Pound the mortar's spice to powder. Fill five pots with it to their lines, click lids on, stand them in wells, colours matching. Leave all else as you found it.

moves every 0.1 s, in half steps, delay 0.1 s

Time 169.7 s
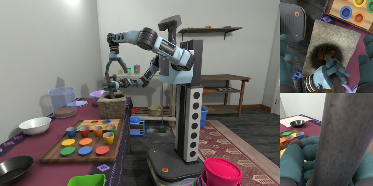C514 R430545510432502426426500568000t519512614i519483584m481479581r481510606e505556615 L459523492508598480407500464112t519566631i519434631m481434631r481566631e510478449

R524588463e533546460
R531438471i500494500e467482490
R541412478i500494499m500499506r500509488e461470508
R540556481e544536480
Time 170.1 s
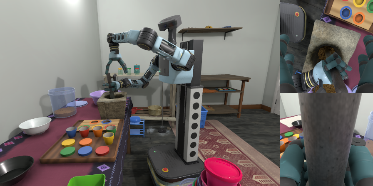C514 R433545504432503427427500568000t519512614i519483584m481480581r481510605e504559612 L459523492508598480407500464112t519566631i519434631m481434631r481566631e510478449

R548592491e560544489
R545436504i500495501m500498505e483478518
R545412515i500494499r500508488e470462537
R538558519i500495501m500498505e555520514
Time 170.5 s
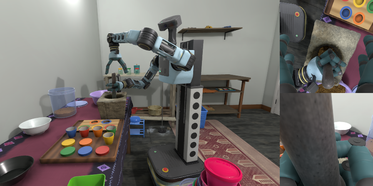C514 R440545504432503427427500568000t519512614i519483584m481480581r481511605e508561612 L460523491507598481407500464112t519566631i519434631m481434631r481566631e510478449

R538590526i500496501e566524521
R527432533m500497504e479458545
R522322529m500497503e412410553
R512336519e412416539
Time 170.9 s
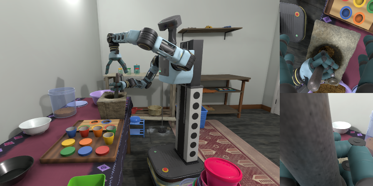C514 R443543509432502427427501568000t519512614i519483584m481480581r481511605e510559618 L460523492507598481407500464112t519566631i519434631m481434631r481566631e510478449

R513416508m500496502
hold
R506482500
Rm500495501
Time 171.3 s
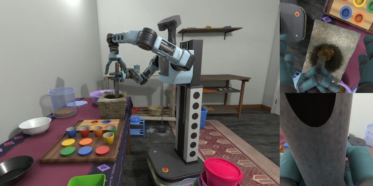C514 R445533510432503427427500568000t519512614i519483584m481480581r481511605e505554620 L460523492507598480407500464112t519566631i519434631m481434631r481566631e510478449

R504494499
R502576508
R502704518
R503688528e604558502
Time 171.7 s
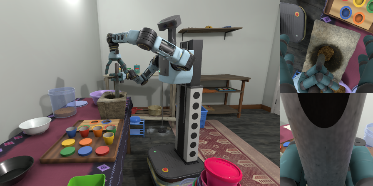C514 R444544511432502427427501568000t519512614i519483584m481479581r481510605e512558620 L460523492507598481407500464112t519566631i519434631m481434631r481566631e510478449

R498504532e495470535
R491398530m500496502e427416553
R473504528m500496502r500509488e484476522
R476620523e542530488
